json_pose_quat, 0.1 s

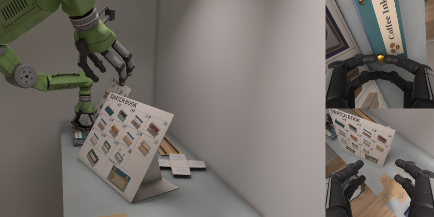R 553 -199 400, 33 52 -79, 84 -54 0, 63, tips 18 -40 147, 18 40 147, -18 40 147, -18 -40 147. L 385 497 32, 0 0 -100, -99 12 0, 10, tips 18 14 130, 18 -12 130, -18 -6 129, -18 6 130. Base. Camera 604 -985 496, 10 97 -22, 99 -9 6
{"right": {"position": [0.553, -0.199, 0.400], "rotation": [0.156, -0.830, -0.454, -0.282], "gripper": 0.063, "thumb": [0.018, -0.040, 0.147], "index": [0.018, 0.040, 0.147], "middle": [-0.018, 0.040, 0.147], "ring": [-0.018, -0.040, 0.147]}, "left": {"position": [0.385, 0.497, 0.032], "rotation": [0.001, -0.664, 0.748, 0.001], "gripper": 0.010, "thumb": [0.018, 0.014, 0.130], "index": [0.018, -0.012, 0.130], "middle": [-0.018, -0.006, 0.129], "ring": [-0.018, 0.006, 0.130]}, "base": [0.000, 0.000, 0.000]}

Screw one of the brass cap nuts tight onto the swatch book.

{"right": {"gripper": 0.064, "middle": [-0.018, 0.039, 0.146], "ring": [-0.018, -0.039, 0.147]}, "left": {"position": [0.392, 0.494, 0.031], "rotation": [0.001, -0.482, 0.876, 0.001], "gripper": 0.000, "thumb": [0.018, 0.008, 0.127], "index": [0.018, -0.003, 0.125], "middle": [-0.018, 0.002, 0.125], "ring": [-0.018, -0.003, 0.125]}}
